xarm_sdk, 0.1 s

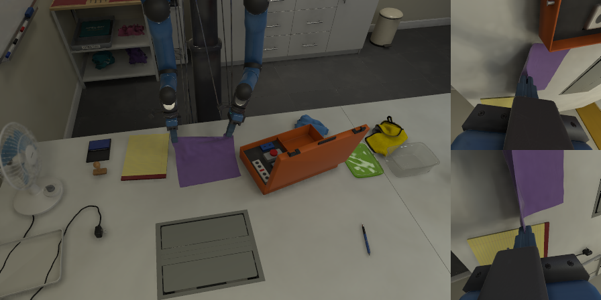R 387 -218 129, 27 0 -96, 96 0 27, 2. L 385 41 121, 25 -35 -90, 96 0 27, 2. Base. Camera 1444 -150 1182, -67 11 -74, 17 99 0
right.set_servo_cartesian([387.3, -218.5, 128.6, 164.3, 0.0, 90.1])
right.set_gripper_position(18)
left.set_servo_cartesian([385.4, 41.2, 120.9, 163.6, 19.6, 84.6])
left.set_gripper_position(22)
base.move(0.0, 0.0, 0.0)

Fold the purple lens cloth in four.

right.set_servo_cartesian([368.6, -218.3, 113.5, 166.4, 0.1, 90.1])
right.set_gripper_position(26)
left.set_servo_cartesian([367.8, 41.9, 106.8, 165.6, 18.9, 85.7])
left.set_gripper_position(9)
